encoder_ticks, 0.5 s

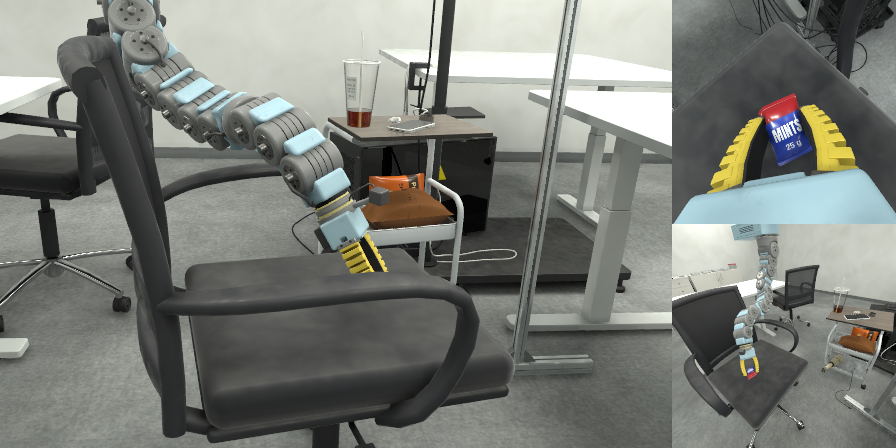R joints 93 13 -17 14 -8 -24 -44, 426 -655 569, 41 -38 -83, -56 -82 10, 42. Torso joints 34. Base. Camera 19 -1498 1012, 34 88 -34, 94 -35 4
3112,2196,1852,2210,1957,1776,1547,42,34,0,0,2048

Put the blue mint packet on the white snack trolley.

3126,2194,1831,2225,1921,1755,1542,41,34,0,0,2048
